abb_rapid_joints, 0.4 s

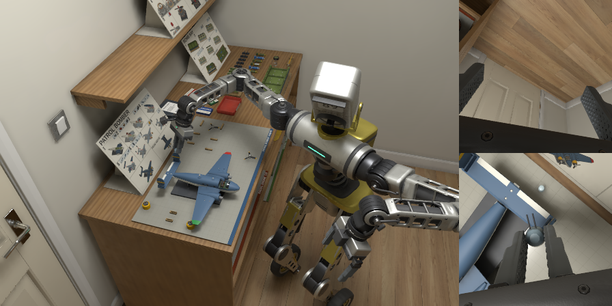R joints 87 104 -85 108 -93 72 12, 356 -524 159, 34 -5 -94, -12 -99 0, 20. L joints -8 107 29 128 111 -76 15, 359 282 271, 29 -17 -94, 50 86 0, 110. Torso joints 388. Base. Camera 951 565 1228, -46 -58 -67, -76 65 -3
T_ROB_R: MoveAbsJ [87.0,104.2,-85.2,108.3,-92.9,71.8,11.6], vmax, fine, tool0;
T_ROB_R: g_MoveTo 20.2;
T_ROB_L: MoveAbsJ [-8.1,107.0,28.7,127.8,110.8,-75.7,14.5], vmax, fine, tool0;
T_ROB_L: g_MoveTo 110.0;
Set_torso [388.2];
Set_base [0.0,0.0,0.0];

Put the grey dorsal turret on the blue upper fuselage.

T_ROB_R: MoveAbsJ [82.8,94.5,-82.8,127.0,-108.4,83.9,73.6], vmax, fine, tool0;
T_ROB_R: g_MoveTo 0.0;
Set_base [0.1,0.0,0.0];
